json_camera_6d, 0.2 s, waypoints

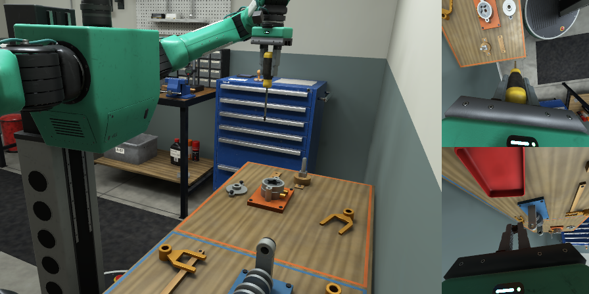R -33 197 279, 57 51 65, -71 -9 69, 11. L 140 -222 969, -3 95 32, -72 -25 65, 29. Base. Camera 398, 4 -95 -32
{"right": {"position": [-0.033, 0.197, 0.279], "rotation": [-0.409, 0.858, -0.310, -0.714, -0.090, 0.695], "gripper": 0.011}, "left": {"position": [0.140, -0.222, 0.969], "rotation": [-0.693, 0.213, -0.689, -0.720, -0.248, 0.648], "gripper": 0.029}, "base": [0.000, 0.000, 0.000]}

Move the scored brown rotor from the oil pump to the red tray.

{"right": {"position": [-0.044, 0.236, 0.256], "rotation": [-0.480, 0.858, -0.182, -0.666, -0.222, 0.713], "gripper": 0.000}, "left": {"position": [0.140, -0.222, 0.969], "rotation": [-0.693, 0.213, -0.688, -0.720, -0.248, 0.648], "gripper": 0.000}, "base": [0.000, 0.000, 0.000]}
